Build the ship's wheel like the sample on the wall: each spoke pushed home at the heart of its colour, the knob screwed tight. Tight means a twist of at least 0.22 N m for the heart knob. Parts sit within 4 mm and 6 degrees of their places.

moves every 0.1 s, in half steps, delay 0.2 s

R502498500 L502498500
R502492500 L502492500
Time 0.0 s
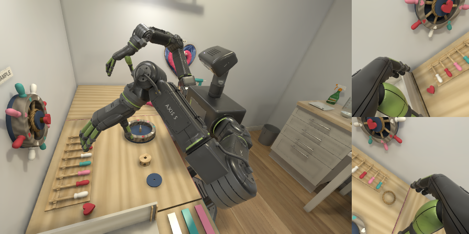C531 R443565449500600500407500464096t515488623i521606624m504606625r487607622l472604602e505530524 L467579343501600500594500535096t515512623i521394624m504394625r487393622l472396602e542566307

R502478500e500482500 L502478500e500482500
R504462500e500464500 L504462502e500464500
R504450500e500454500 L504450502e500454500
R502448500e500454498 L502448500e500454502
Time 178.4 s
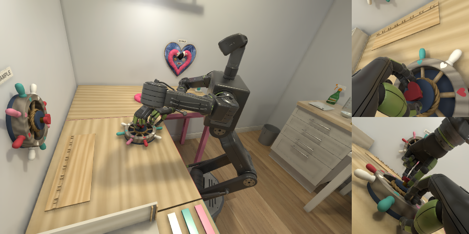C531 R488640459451574455446433449032t515524624i524571626m506571625r490541566l479539560e537607567 L472633439500600500566500575033t515478624i524429626m506431625r490459566l479461560e492559387

Ri499500499 Lt500495500m500505500
Lt500495499i500503500m500502499
Lt501483495i499509498m500507496r500500497l500499498
Lt503471490i498516496m499513494l501500497
L500498500502506500500t503468487i498518495m499514493r500500497
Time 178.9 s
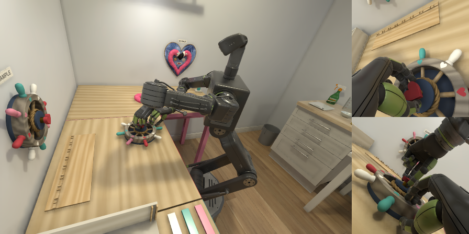C531 R488640459451574455446433449032t515524624i523570625m506571625r490541566l479539560e537607567 L472633439500600500566500575028t515475625i524428625m506436626r490459566l479461560e492559387

Rm500482495 L498498500500534500500t503468488i498519495m499511496r500500497l501500497e508486481
L498498498500566500500t502476492i498516496m500507498r500500497
L498498498500592500500t502478493i498515496m500506498l500500498
L500498498500608500500r500500497l500500498e540486408
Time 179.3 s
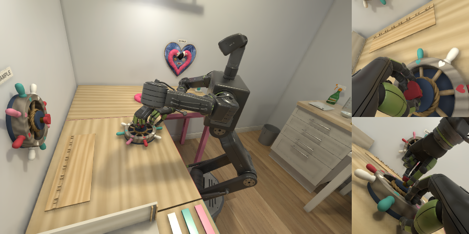C531 R488640459451574455446433449032t515524624i523571625m506571625r490541566l479539560e537607567 L472633439500600500573500568023t515472624i524429625m505440623r490460563l479461556e492558385

L500498498500614500500l500500498
L502498500500614500500t501474491i498517496m500507498r500499497l500499498e556498401
L502498500500602500500t500472489i498519495m500508497r500499497l500499498
L502498500502584500500t499470488i497521494m500509496
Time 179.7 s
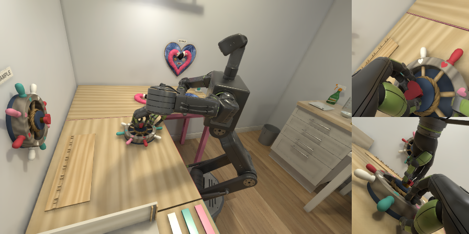C531 R488640459451574455446433449032t515524624i523571625m506570625r490541566l479539560e537607567 L472633439501600499600499498023t517472624i524428625m505440624r490460560l479461554e500556367

L502496500502550500500t497471488i497522494r500499498l500499499e523494474
Lt496471488l500499499
Lt494472488i498524493r499499499
Rm500484496
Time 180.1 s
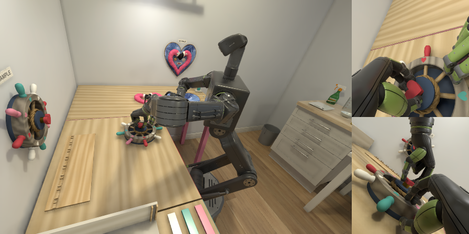C531 R488640459451574455446433449032t515524624i523571625m506570625r490541566l479539560e537607567 L472633439500600499581500441021t521470624i523426626m505441624r490458557l478459551e509555356

hold
Rm499484496 L502498502500506498500t492472488r500499500
L502498500500530498500e507510491
L502498500498554500500
